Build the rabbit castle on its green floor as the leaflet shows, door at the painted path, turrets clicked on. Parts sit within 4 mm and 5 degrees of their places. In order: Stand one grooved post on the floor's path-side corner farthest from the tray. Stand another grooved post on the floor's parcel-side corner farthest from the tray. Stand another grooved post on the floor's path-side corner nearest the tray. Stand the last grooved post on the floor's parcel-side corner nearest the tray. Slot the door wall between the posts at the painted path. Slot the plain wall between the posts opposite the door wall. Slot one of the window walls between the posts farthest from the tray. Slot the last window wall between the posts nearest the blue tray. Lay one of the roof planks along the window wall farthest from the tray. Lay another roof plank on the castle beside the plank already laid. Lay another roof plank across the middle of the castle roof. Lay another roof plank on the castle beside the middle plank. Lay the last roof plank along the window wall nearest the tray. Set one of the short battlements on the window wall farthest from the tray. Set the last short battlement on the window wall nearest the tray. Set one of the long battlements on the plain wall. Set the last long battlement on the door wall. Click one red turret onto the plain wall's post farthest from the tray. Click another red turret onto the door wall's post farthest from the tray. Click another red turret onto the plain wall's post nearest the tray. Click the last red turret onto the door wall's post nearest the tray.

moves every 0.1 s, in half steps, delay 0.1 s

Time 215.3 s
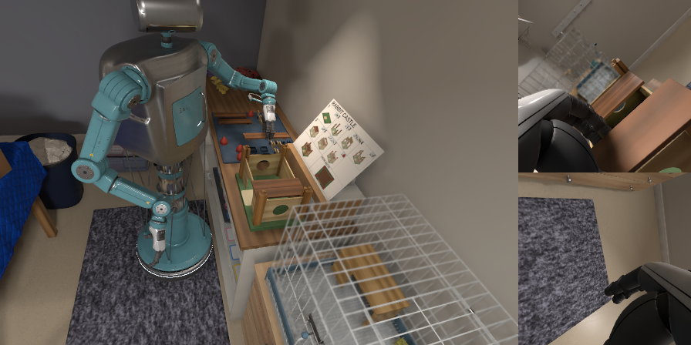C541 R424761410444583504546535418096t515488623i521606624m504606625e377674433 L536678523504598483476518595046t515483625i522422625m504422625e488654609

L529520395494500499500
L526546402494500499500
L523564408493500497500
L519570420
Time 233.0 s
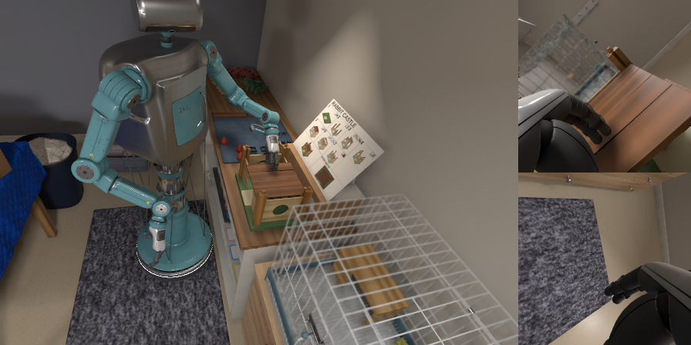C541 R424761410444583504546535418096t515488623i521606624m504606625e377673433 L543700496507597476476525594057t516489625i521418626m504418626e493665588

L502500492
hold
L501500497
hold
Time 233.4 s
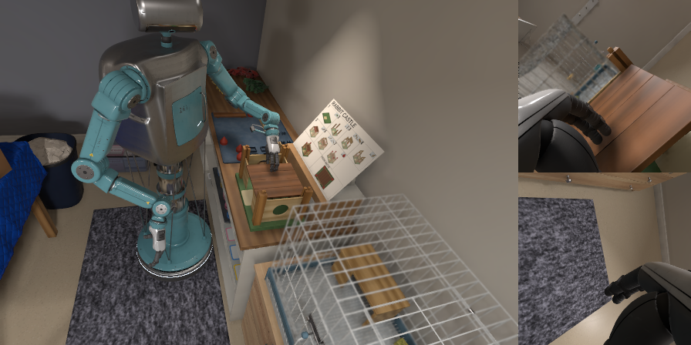C541 R424761410444583504546535418096t515488623i521606624m504606625e377673433 L543700495507597476476525594056t515489625i521418626m504418626e494665587

L498500501
hold
hold
L501490502t500501500i500499500m500499500
L501476502
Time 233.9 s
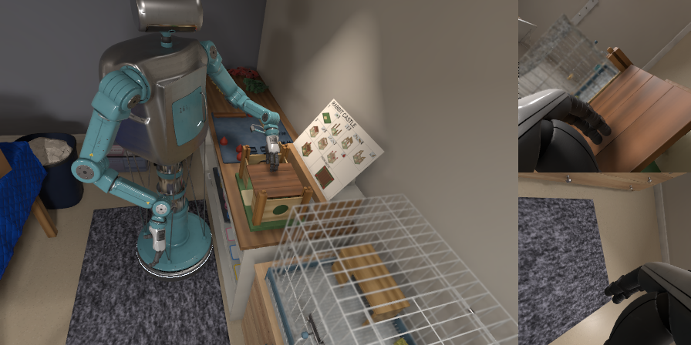C541 R424761410444583504546535418096t515488623i521606624m504606625e377673433 L543700495507597476476525594056t515489625i521418626m504418626e494665587

L500454504499498498500
L502440511500496500500
L505436527501488502500
L512442549501478502500
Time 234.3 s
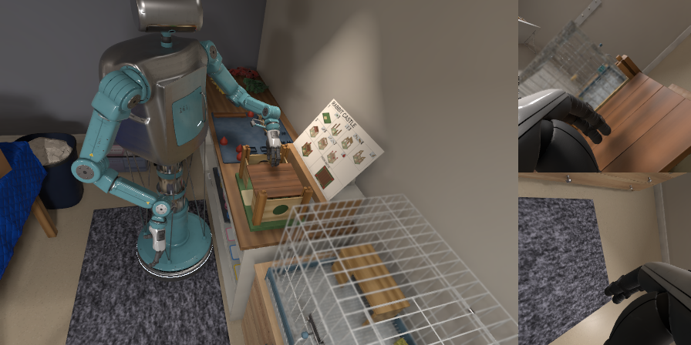C541 R424761410444583504546535418096t515488623i521606624m504606625e377673433 L543691496507597476475525593057t515489625i521417626m504417626e495663589

L516458579503466501500
L521474602504456502500
L521488614504450502500e449484566
L522494616504448502500e443486561
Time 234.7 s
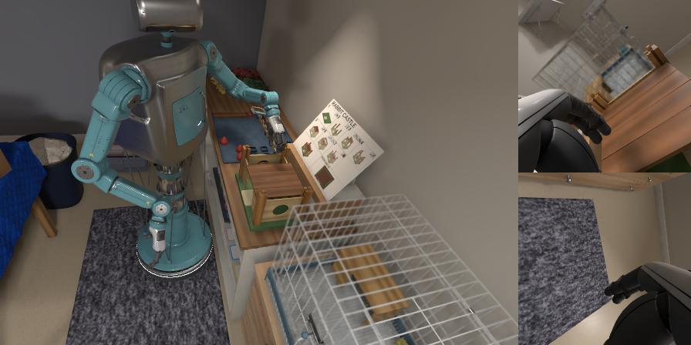C541 R424761410444583504546535418096t515488623i521606624m504606625e377673433 L547681512512597480453523585057t515489625i521417626m504417626e492659600

L520502617504446502500e441488553
L517510619504446502500e437492543
L514520618503446505500e432500530
L511526618503446505500
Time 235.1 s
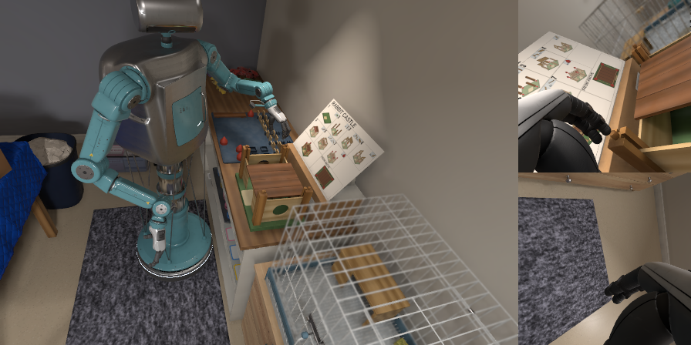C541 R424761410444583504546535418096t515488623i521606624m504606625e377674433 L551681538517598487423521561058t515489625i521417626m504417626e479656612

L506534616505444504500
L500538615505444504500
L495538614503446505500
L489538612501446506500
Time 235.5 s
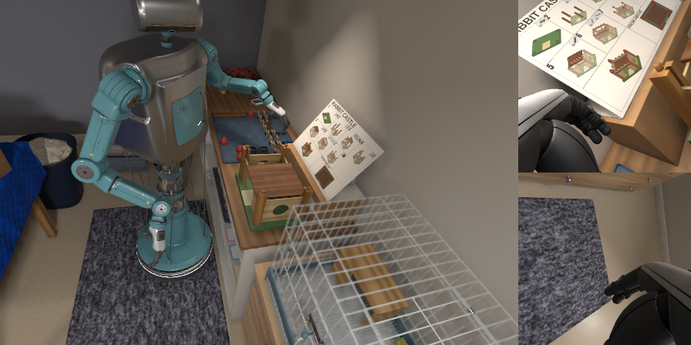C541 R424761410444583504546535418096t515488623i521606624m504606625e377673433 L553687563517598496405517525058t515489625i521417626m504417626e464658614

L483538609500444504500
L477538608500444504500
L470538608501444506500
L464538605501444506500
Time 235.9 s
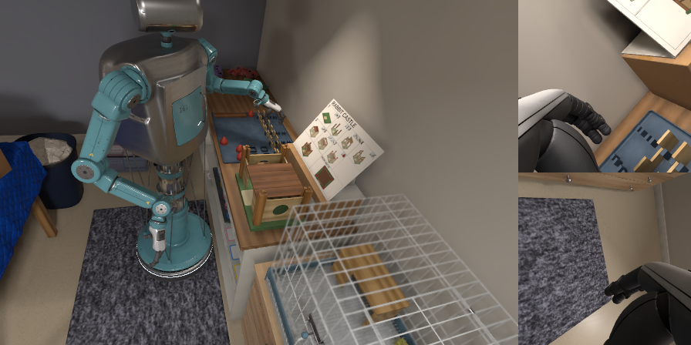C541 R424761410444583504546535418096t515488623i521606624m504606625e377673433 L549695587514599501402514486058t515489625i521417626m504417626e452662611

L457538602500444504500
L452538600499446506500
L445540597499446506500
L439538596498444504500e470512474
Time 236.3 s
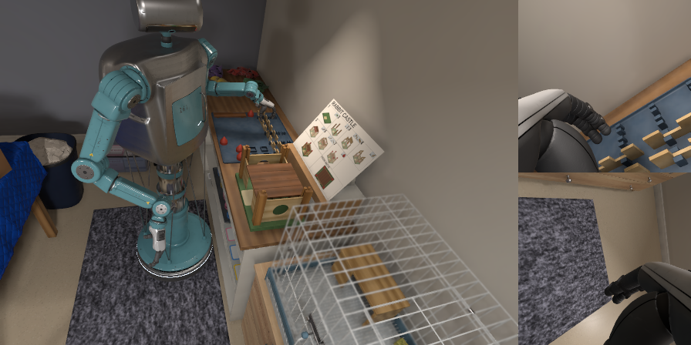C541 R424761410444583504546535418096t515488623i521606624m504606625e377673433 L541702609509599505415511448058t515489625i521417626m504417626e443666605

L433538593498444504500e474510476
L427538592498446504500e478510476
L422540590498446504500e481510477
L419540590498444504500e486510481
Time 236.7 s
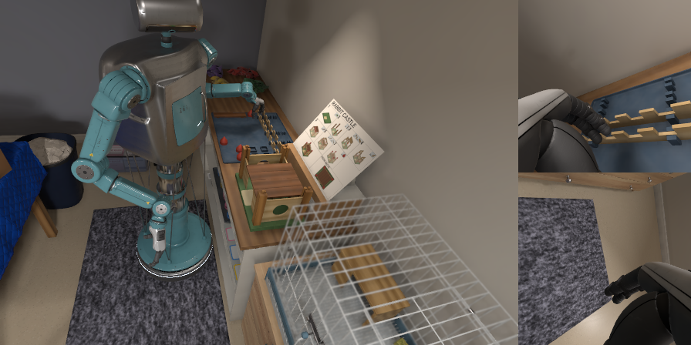C541 R424761410444583504546535418096t515488623i521606624m504606625e377673433 L527709630505600506443507418058t515489625i521417626m504417626e437668600

L417538586497446502500e491508482
L414538586497446502500e494506487
L410538583497446502500
L411536581497448502500
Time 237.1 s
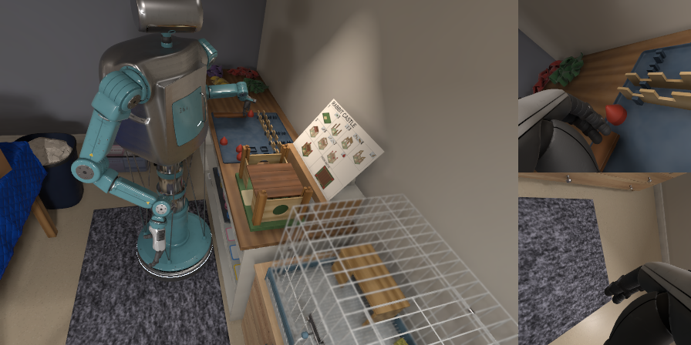C541 R424761410444583504546535418096t515488623i521606624m504606625e377674433 L509717649501600504481504402058t515489625i521417626m504417626e435670596

L419532574497454502500
L429528565497460499500
L447522547498470501500
L467514530498480501500
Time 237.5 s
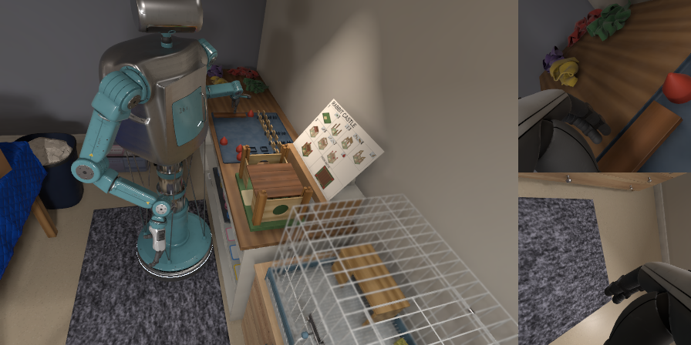C541 R424761410444583504546535418096t515488623i521606624m504606625e377674433 L491724665500600501516501401058t515489625i521417626m504417626e436670596

L485506514500490500500
hold
hold
hold
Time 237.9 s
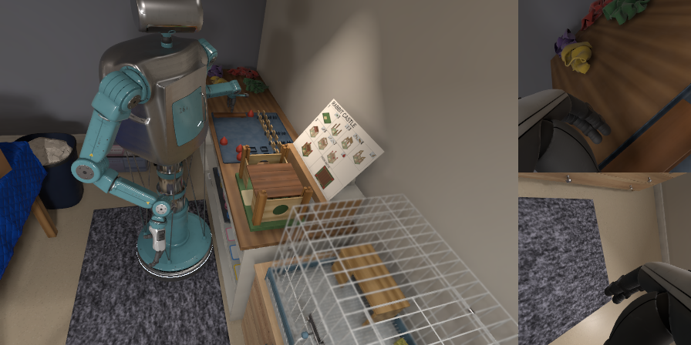C541 R424761410444583504546535418096t515488623i521606624m504606625e377674433 L486726669500600500525500403058t515489625i521417626m504417626e437670597

L501508497
L501518494
L504530491e504502495
L503538489
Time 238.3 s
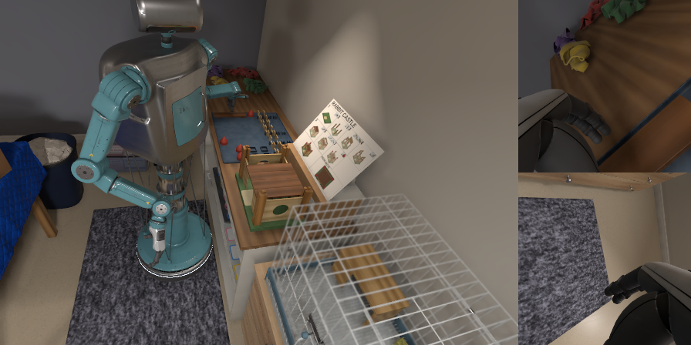C541 R424761410444583504546535418096t515488623i521606624m504606625e377674433 L487729669500600500525500403058t515489625i521417626m504417626e437671597

L500538493
L501534497
L502524499
L501516497
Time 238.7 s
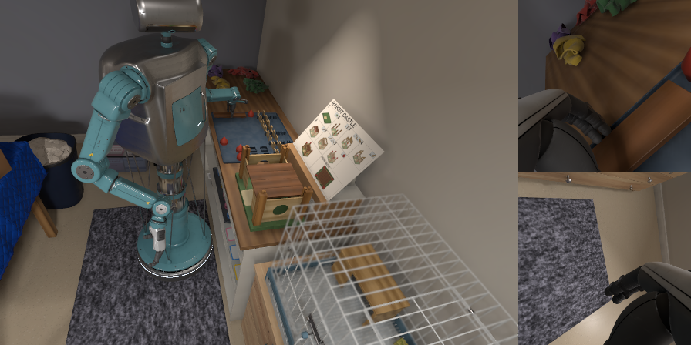C541 R424761410444583504546535418096t515488623i521606624m504606625e377673433 L487736668499600500525500403058t515489625i521416626m504416626e439671595

L500508500
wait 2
Lt500498500i500502500m500503500
Lt500492500i500508500m500509500
Lt500497500i500505500m500505500
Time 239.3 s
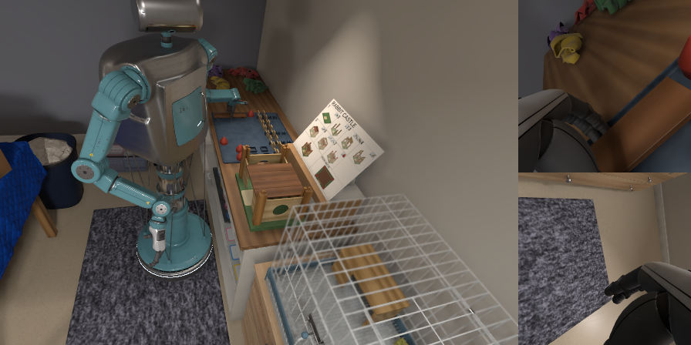C541 R424761410444583504546535418096t515488623i521606624m504606625e377673433 L487738667500600500525500403058t515489625i521417626m504417626e440672595

Lt501493499m500501499
Lt501481496i499509498m500503498
Lt503468492i499517496m500508497
Lt502469492i499520496m500510497
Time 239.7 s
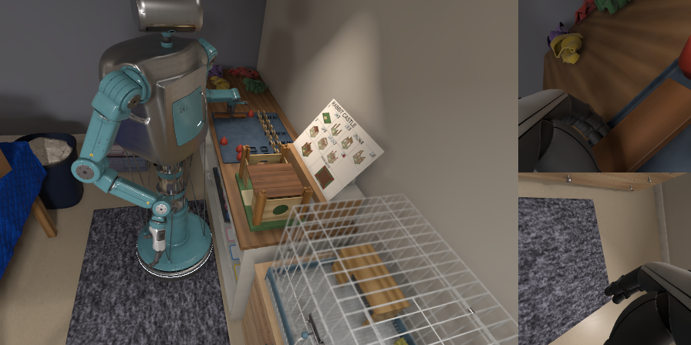C541 R424761410444583504546535418096t515488623i521606624m504606625e377673433 L487738667500600500525500403049t515484624i521421626m504420625e440672595

Lt503467491i500525495m500515497
Lm500515497
hold
Lt503465490
L500498500
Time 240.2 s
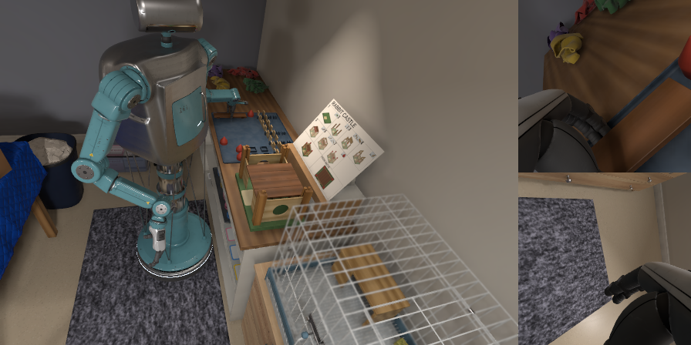C541 R424761410444583504546535418096t515488623i521606624m504606625e377673433 L487738667500600500525500403046t515484624i522423625m504422625e440672595

L500488500
L500474500
L500452500
L501436497
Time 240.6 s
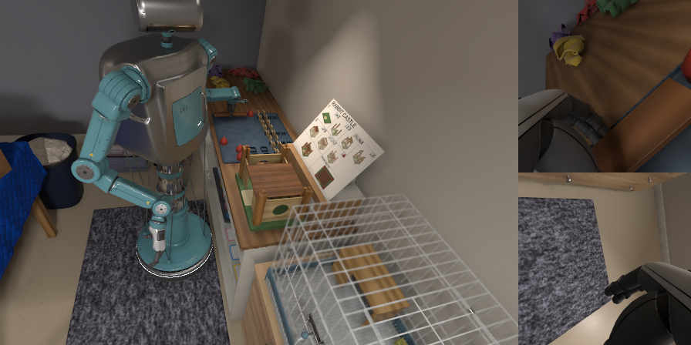C541 R424761410444583504546535418096t515488623i521606624m504606625e377673433 L487734667499600500525500403046t515484624i522423625m504422625e439672595

L506426491500504500500
L514422484500510500500e476488510
L529432468500522500500e476488507
L544446449503534501500e478492502
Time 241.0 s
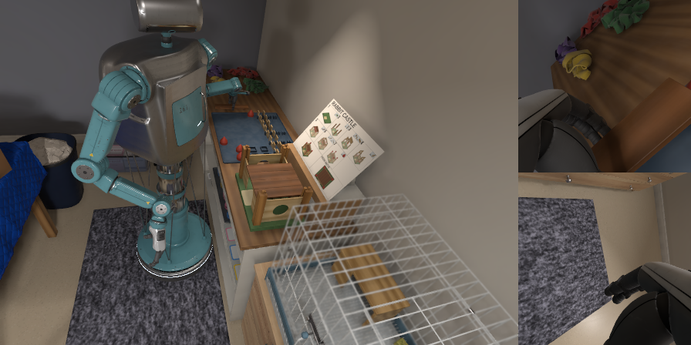C541 R424761410444583504546535418096t515488623i521606624m504606625e377674433 L489718665500600501519501402046t515484624i522423625m504422625e435670596

L558458431503544501500e479494496
L566466420503550501500e482496497
L570470415502554499500e487494501
L570472412502556499500e490492506
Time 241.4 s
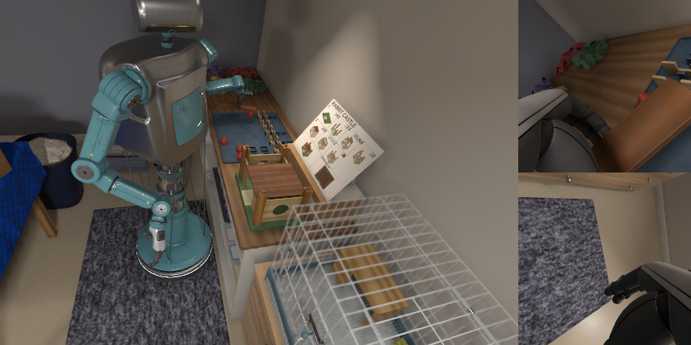C541 R424761410444583504546535418096t515488623i521606624m504606625e377674433 L502709649500600503486503401046t515484624i522423625m504422625e430668596

L568470411502556499500e496490512
L565470411503556498500e501490516
L562470410502556496500e503490520
L559472409501556497500e509488523
